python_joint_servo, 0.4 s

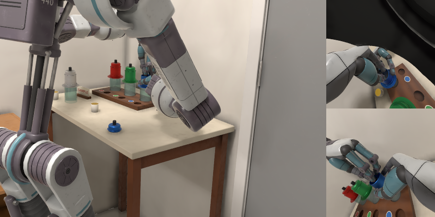R joints 48 12 -59 76 -27 -20 146, 798 210 113, 33 91 -25, 94 -34 0, 30, tips 22 22 153, 23 89 155, 9 56 79. L joints 74 26 -48 52 89 -96 -91, 798 218 161, -1 2 -100, 32 95 2, 9, tips 21 -42 153, 34 -68 155, 9 -74 154. Torso joints 542. Base. Camera -803 -813 581, 82 48 -30, 51 -86 4
right.servo_j([0.843, 0.209, -1.036, 1.330, -0.466, -0.353, 2.548])
right.gripper.move(0.030)
right.move_thumb(0.022, 0.022, 0.153)
right.move_index(0.023, 0.089, 0.155)
right.move_middle(0.009, 0.056, 0.079)
left.servo_j([1.286, 0.458, -0.840, 0.901, 1.551, -1.676, -1.583])
left.gripper.move(0.009)
left.move_thumb(0.021, -0.042, 0.153)
left.move_index(0.034, -0.068, 0.155)
left.move_middle(0.009, -0.074, 0.154)
torso.move(0.542)
base.move(0.000, 0.000, 0.000)

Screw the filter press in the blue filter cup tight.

right.servo_j([0.840, 0.205, -1.034, 1.323, -0.470, -0.350, 2.549])
right.gripper.move(0.015)
right.move_thumb(0.022, 0.036, 0.151)
right.move_index(0.024, 0.075, 0.151)
right.move_middle(0.009, 0.055, 0.080)
left.servo_j([1.056, 0.610, -0.678, 1.337, 1.296, -1.267, -0.686])
left.gripper.move(0.015)
left.move_thumb(0.021, -0.041, 0.153)
left.move_index(0.034, -0.075, 0.154)
left.move_middle(0.009, -0.076, 0.155)
